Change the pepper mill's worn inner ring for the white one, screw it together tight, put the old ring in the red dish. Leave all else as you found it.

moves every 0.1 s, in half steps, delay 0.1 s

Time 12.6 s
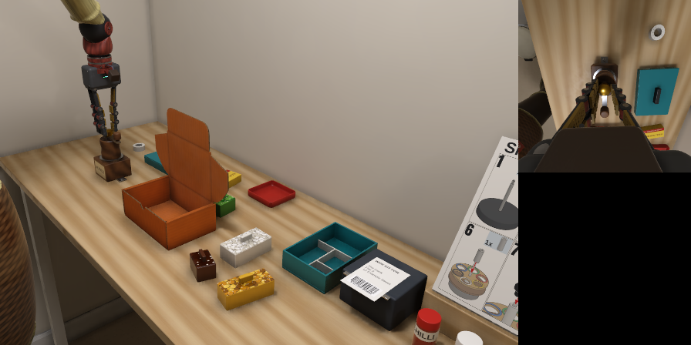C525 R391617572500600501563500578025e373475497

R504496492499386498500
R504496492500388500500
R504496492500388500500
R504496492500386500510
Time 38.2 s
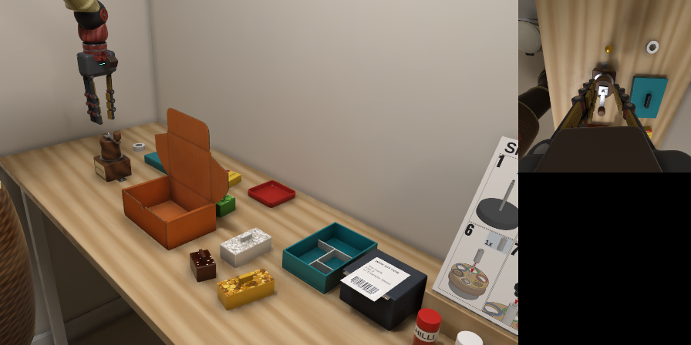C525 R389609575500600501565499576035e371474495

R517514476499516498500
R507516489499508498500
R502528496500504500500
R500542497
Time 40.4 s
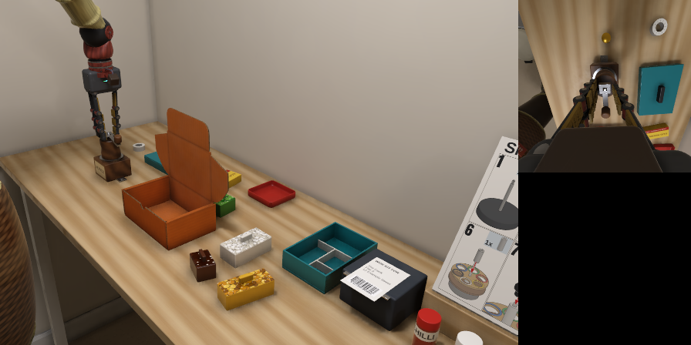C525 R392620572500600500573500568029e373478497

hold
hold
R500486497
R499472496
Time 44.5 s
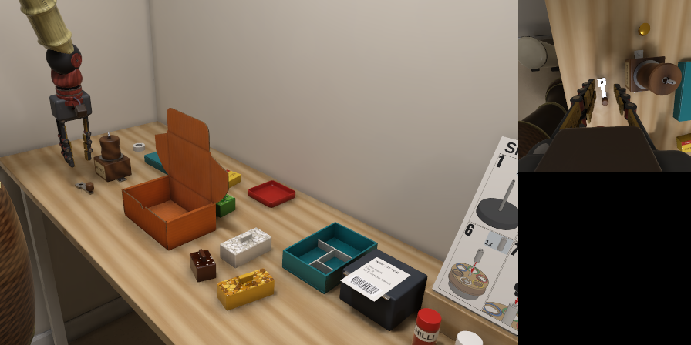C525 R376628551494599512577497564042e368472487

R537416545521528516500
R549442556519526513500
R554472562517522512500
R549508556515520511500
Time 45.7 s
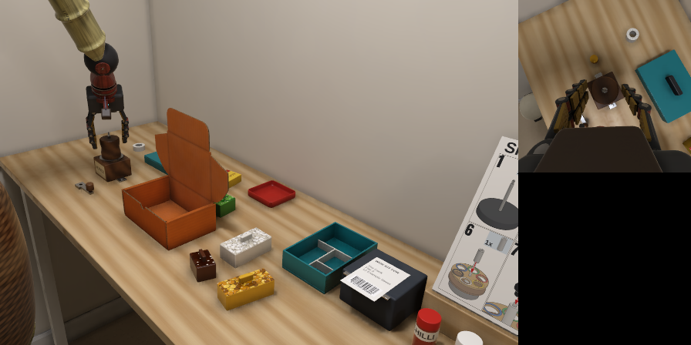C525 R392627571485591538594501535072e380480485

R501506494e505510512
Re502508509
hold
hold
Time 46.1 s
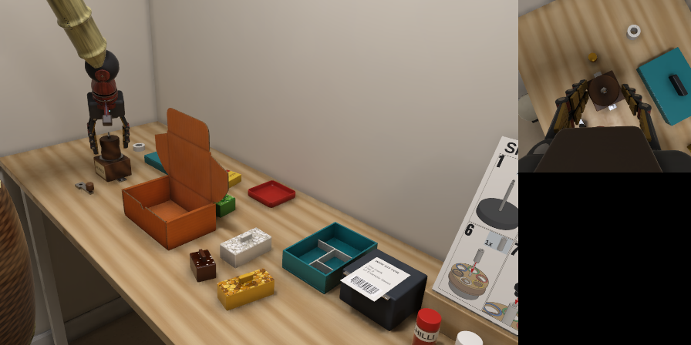C525 R392630571485591539594500535072e380482486

R502498499500500500460
R500498497500500500460
R500496497500500500460
hold
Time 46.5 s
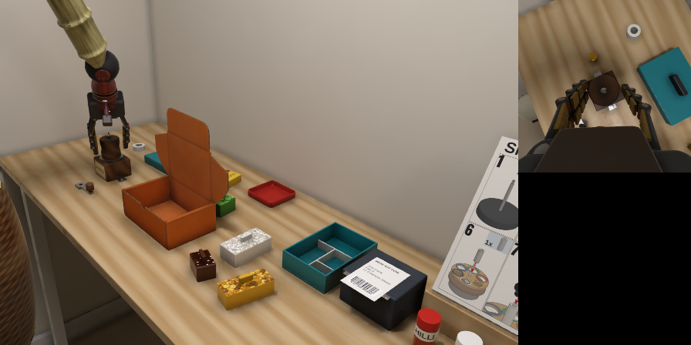C525 R392630571485591539594500535072e380482487

R500496497500500500460
R500498497500500500460
R500498497500500500490
R500498497501500502490
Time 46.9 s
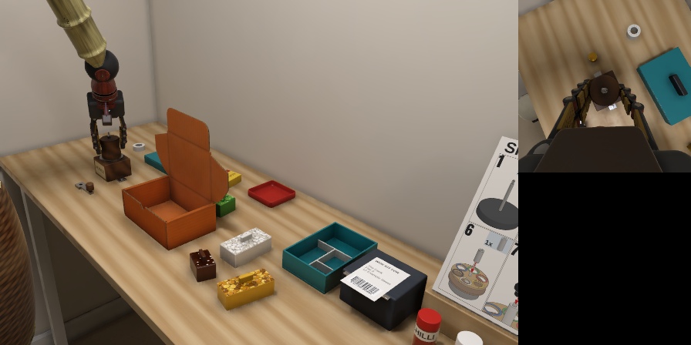C525 R392630571485591539594500535055e380482487

R500498497501500502490
hold
hold
hold
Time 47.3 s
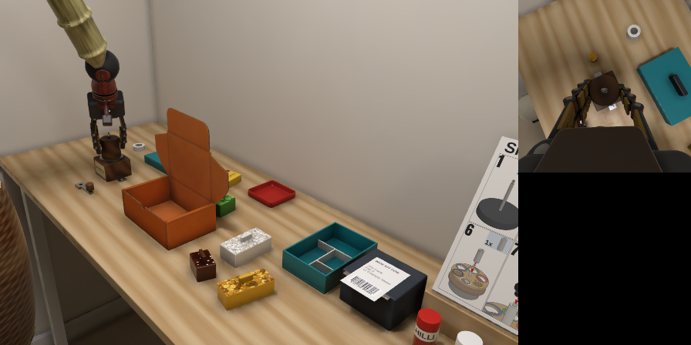C525 R392630571485591539594500535055e380482486

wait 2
R500486497
R500470497
R500446497
R502432496
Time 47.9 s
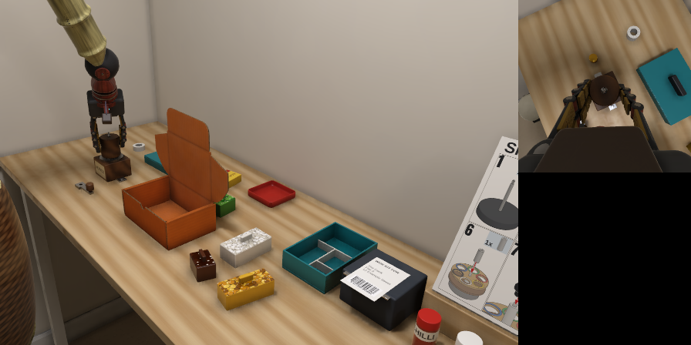C525 R392628572485591539594500535055e380481485

R502426496
R500428497500500500500
R494434499
R484442503500498500500
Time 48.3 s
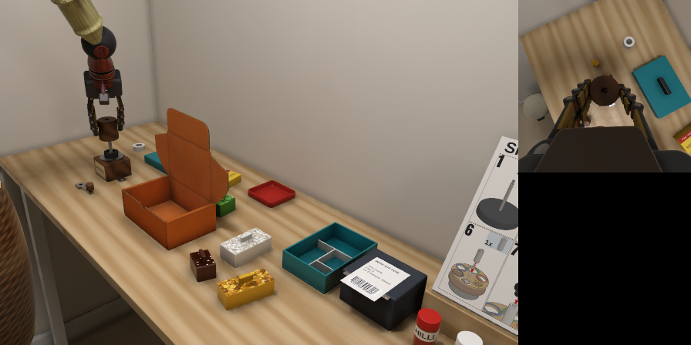C525 R392614571485591539594500535055e378471480

R455468506500494500500
R428498510500492500500
R414532511500490500500
R413554514500488500500e476536546
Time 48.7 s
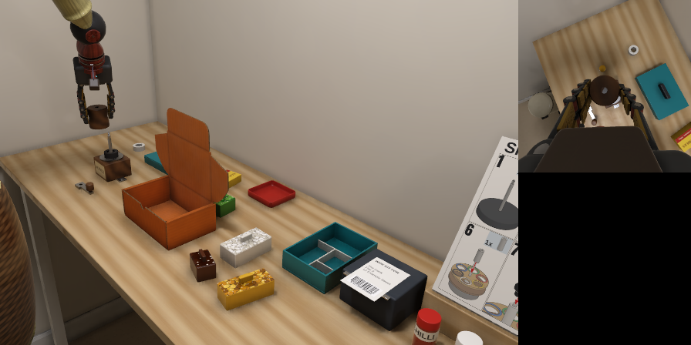C525 R383607573484591539592500538055e373467478

R425576510501486502500e482552554
R438586507501486502500
R456598503501488502500
R468596503503488500500
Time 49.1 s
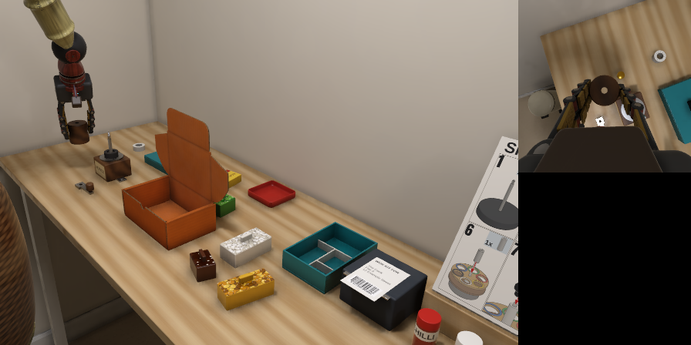C525 R367623575481591536589500547055e368476488

R482584497503490500500
R495560497
R502538496
R502524496
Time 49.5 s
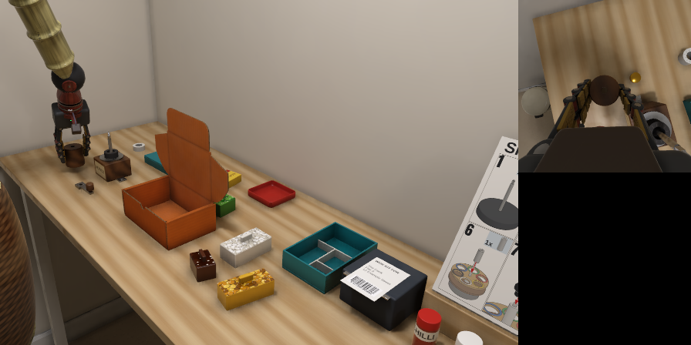C525 R362641576478591535585500552055e367490494

R502512496
R500506497
hold
hold
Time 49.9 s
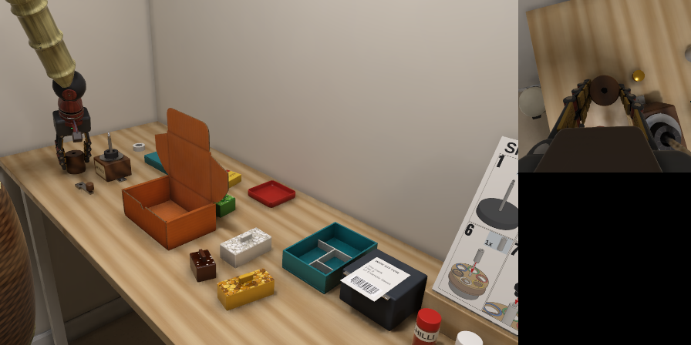C525 R362645576479591536585500552055e367494494

hold
R502496496500500500512
hold
hold
hold
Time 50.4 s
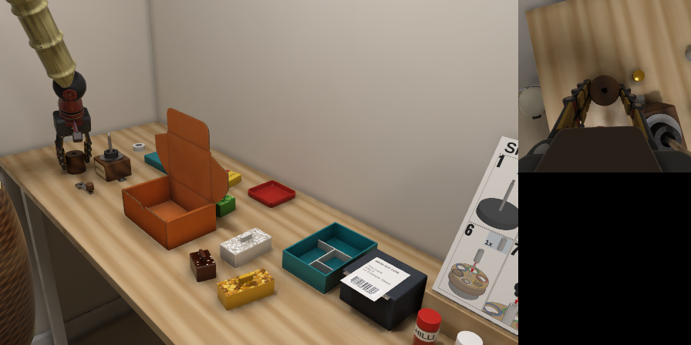C525 R362645576479591536585500552058e367494495

hold
R500496497
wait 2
R500470497
R502442496500500500487
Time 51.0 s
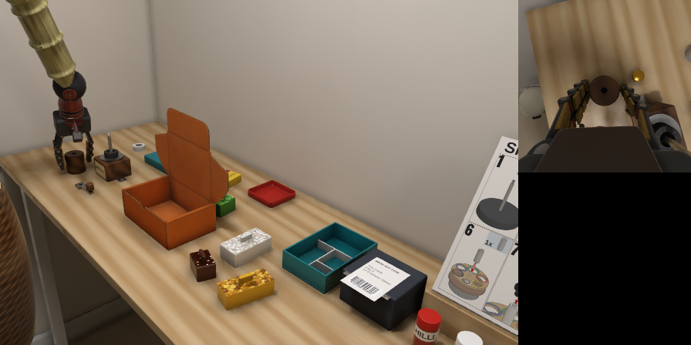C525 R362645576479591536585500552067e367494495

R509414498
R519406492498504501500
R542400491500508500500
R562408488500512500500
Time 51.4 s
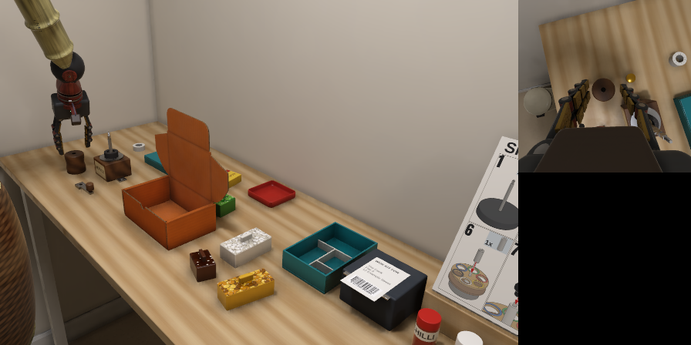C525 R364630576479591536586500551062e367482490

R581422485498512501500
R591440485497514500500
R585474484497512500500
R573506484499510498500
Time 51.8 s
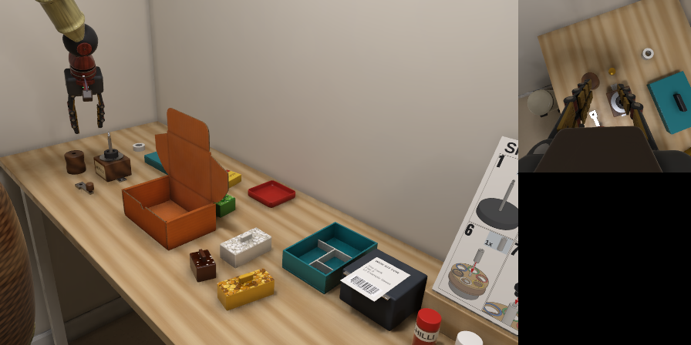C525 R379614573482591537590500543054e372471482

R552546488500510500500
R535570492500510500500
R518572493499508498500
R509554495e513538528
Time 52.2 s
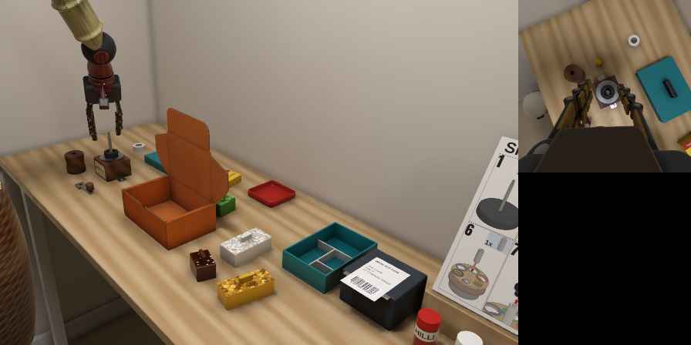C525 R391622572484591538593501537054e379477484

R502538493e509530526
R501528494
R500514497
R500506497
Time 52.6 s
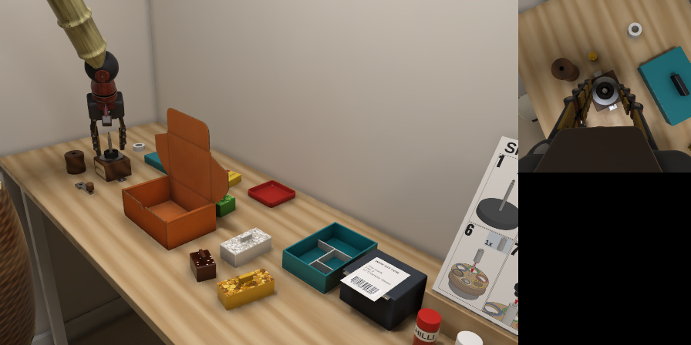C525 R392632571486591538594500535054e380483488

hold
hold
hold
R500498497500500500460
R500498497500500500460
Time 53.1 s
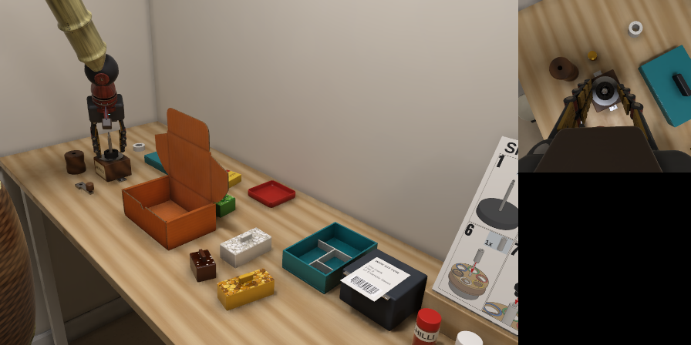C525 R392633571486591538594500535054e380484488

R500496497500500500460
R502496496
R502496496501500502460
R502498496501500502460
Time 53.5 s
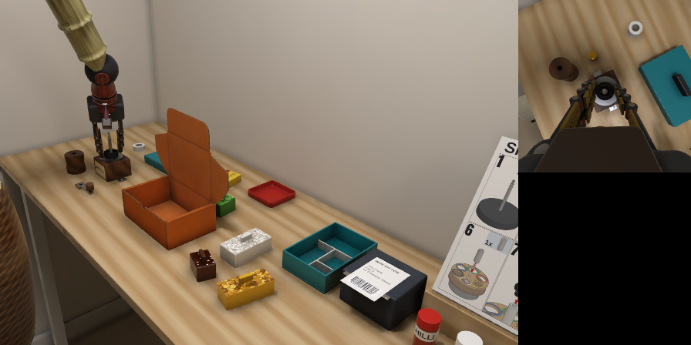C525 R392633572486591538594500535037e380484488

hold
hold
hold
hold
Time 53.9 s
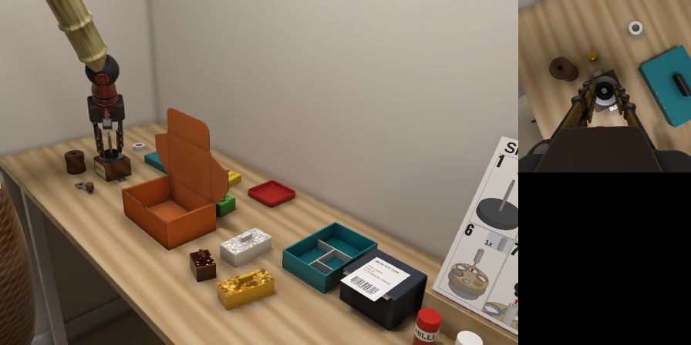C525 R392633571485591538594500535036e381484488

R500484497
R500470497
R500448497
R499434496
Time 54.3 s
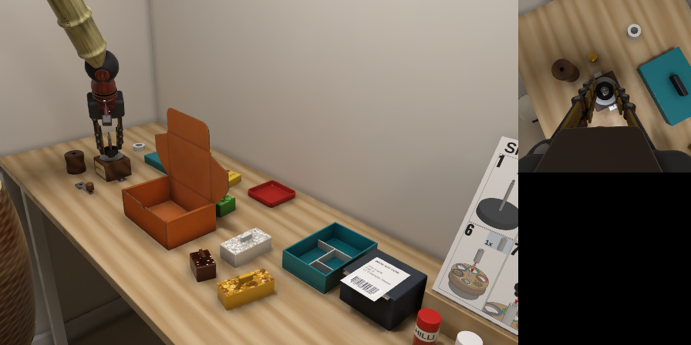C525 R392629571485591538594500535036e380482487

R500426497
R502428499
R506434495500502500500
R511444485
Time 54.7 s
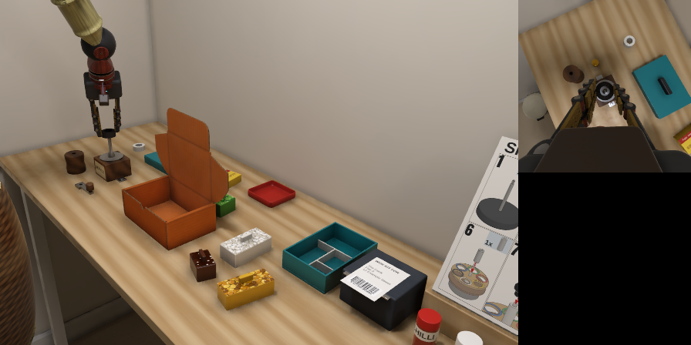C525 R392615571486591539594500535036e378472482

R529468466500504500500
R546496446500506500500
R556530433500508500500
R559554433500510500500
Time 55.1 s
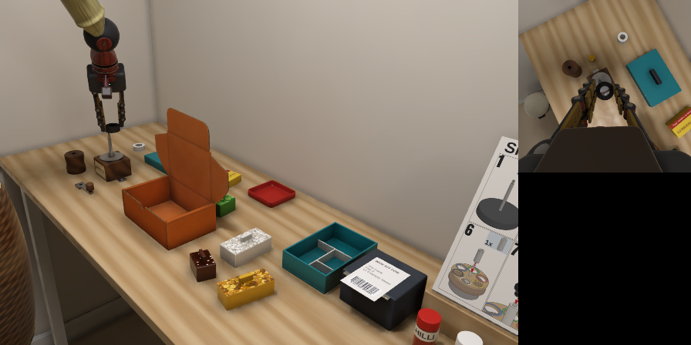C525 R399611564487591539595500532036e379467476

R551576440499512498500
R542588450499512498500
R531598462499512498500
R521598472502510499500
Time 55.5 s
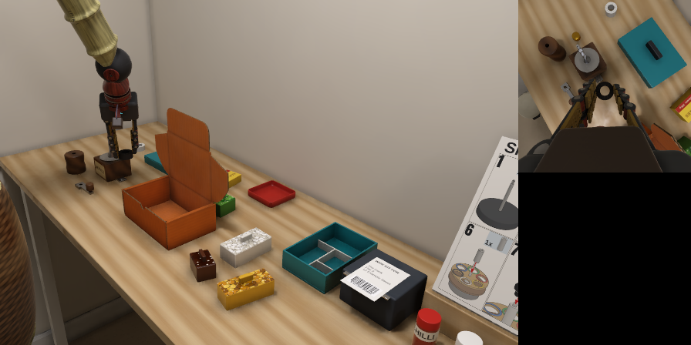C525 R409628553490591539597501524036e386476474

R512584483502508499500
R504562489502506499500e514554520
R501538494e511532522
R497524497
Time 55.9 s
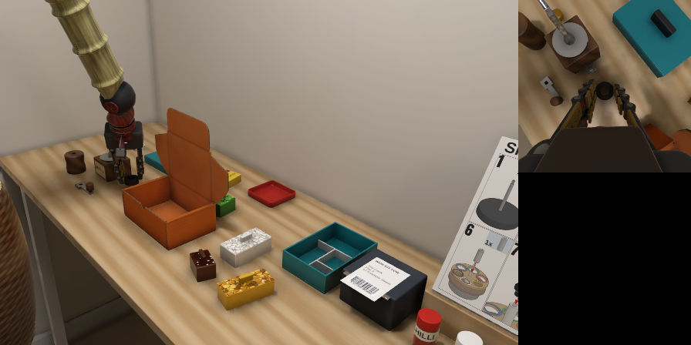C525 R411645550492591540598500519036e390490477

R499512498
R502504499
R500500497
hold
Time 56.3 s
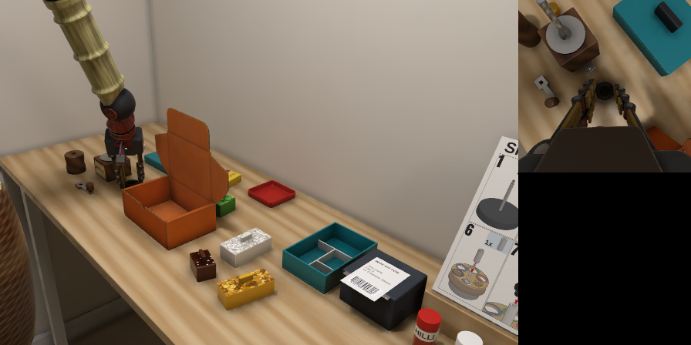C525 R412648550492591540598500519036e390493478

hold
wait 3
R499498498
hold
hold
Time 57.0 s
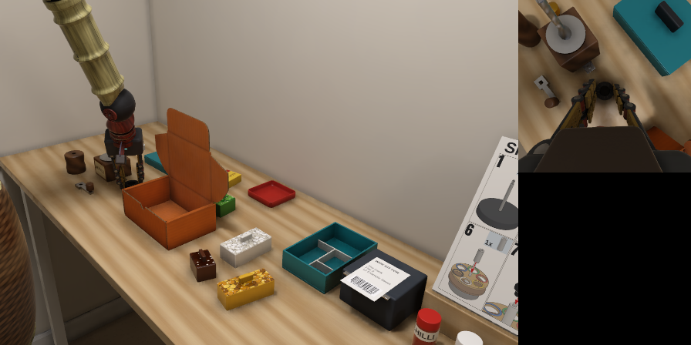C525 R411648550492591540598500519036e390493478

hold
R500498497500500500511
hold
R500496497
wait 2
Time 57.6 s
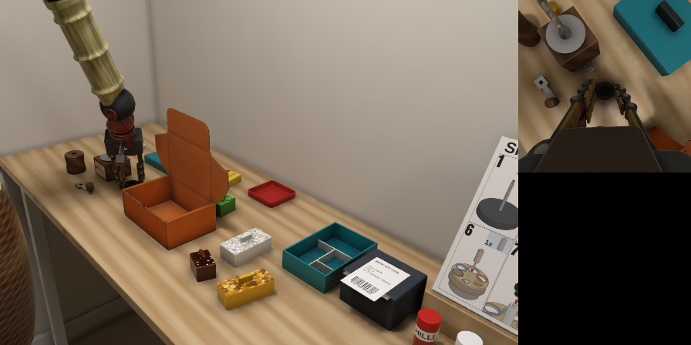C525 R411648550492591540598500519043e390493478

hold
hold
hold
R499472498500500500509
R500444503
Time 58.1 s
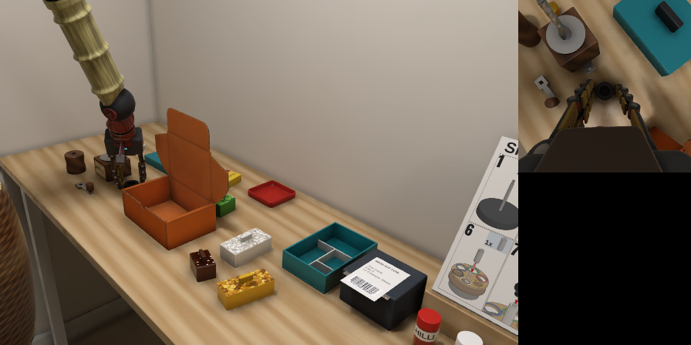C525 R411647550492591540598500519047e390493478

R504420520
R503418542500498500500
R504428571501496502500
R502448594501494502500
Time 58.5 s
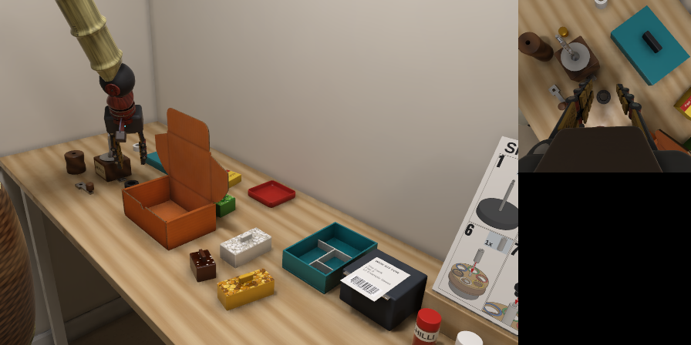C525 R412632556492591541598499520053e389482478

R498466608501494502500
R493478612503496500500
R488488611503496500500
R484494609504494502500
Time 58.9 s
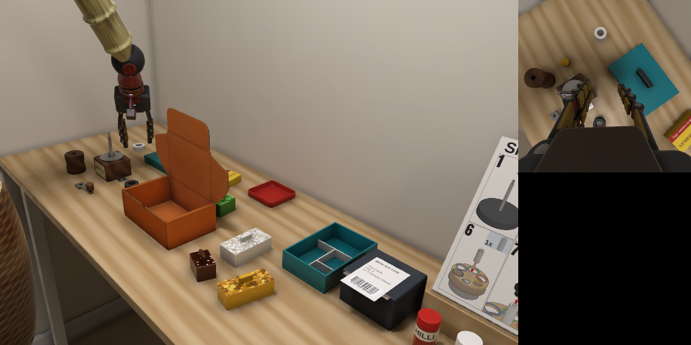C525 R411626579490591541597500523056e389482489

R478502609506494501500
R476510606506496501500
R469520604503496500500
R466528600503496500500
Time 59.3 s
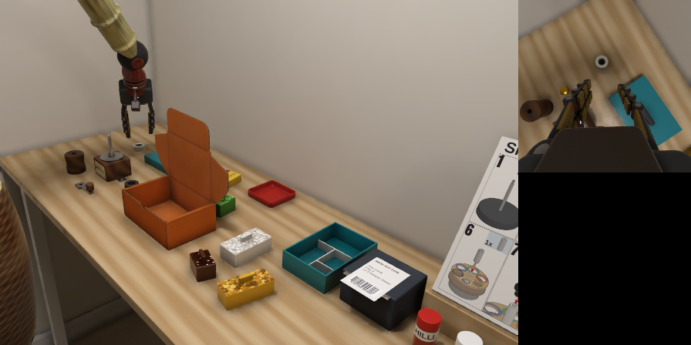C525 R406628602488590541596501527056e387491501

R468536584506496501500
R474538563
R482528535
R491516515
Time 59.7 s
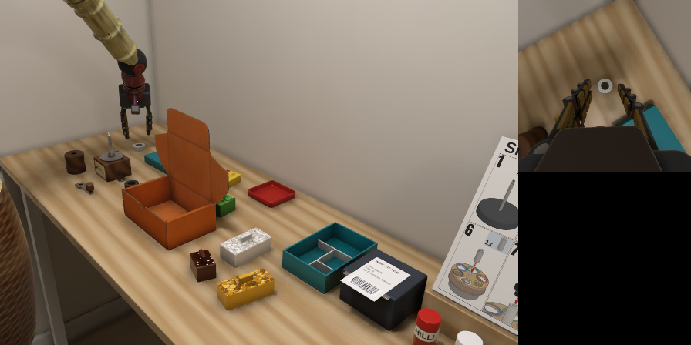C525 R399637619487590542596500529056e384505512

R500506500
R502504496
hold
hold
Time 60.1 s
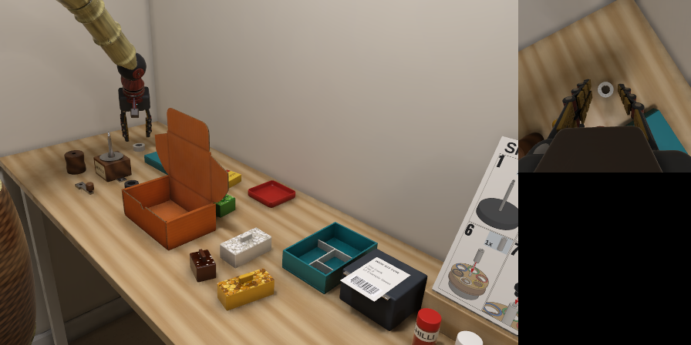C525 R399639620487589543596500529056e384508514

hold
hold
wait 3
R502494496
hold
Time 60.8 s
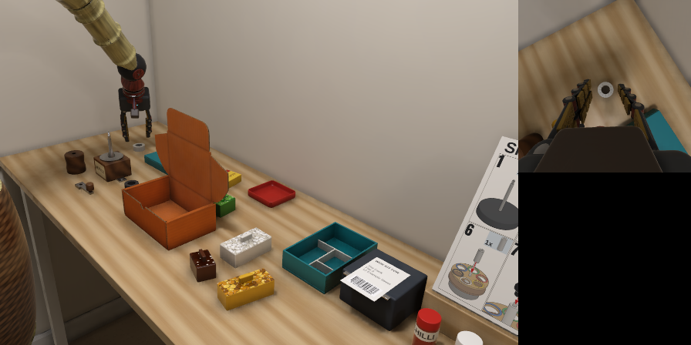C525 R399639620487589543596500529056e384508514

hold
hold
R500514500
R501530504
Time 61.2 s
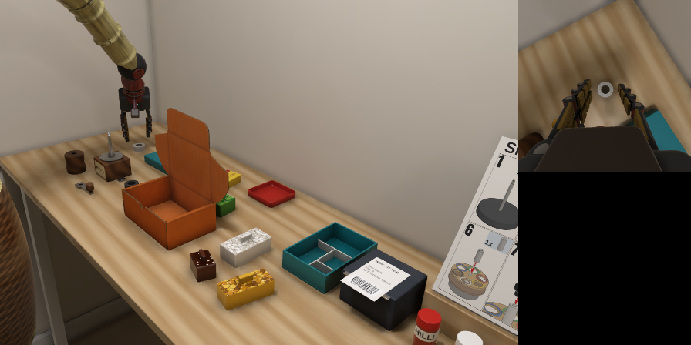C525 R399639620487589543596500529056e384508514

R501536502
R503524500
R501514494
R499506496
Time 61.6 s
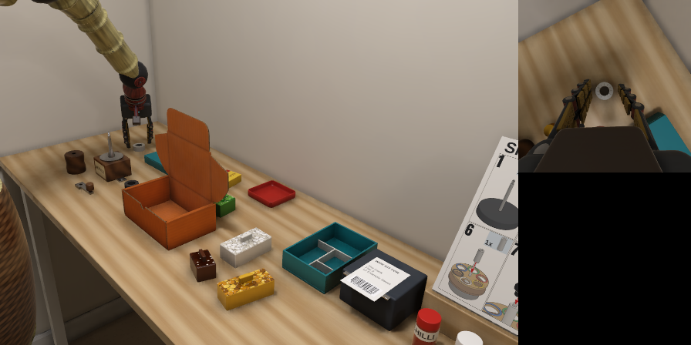C525 R399646622487590543596500529056e385514516

hold
R500498497
hold
R502496496500500500460
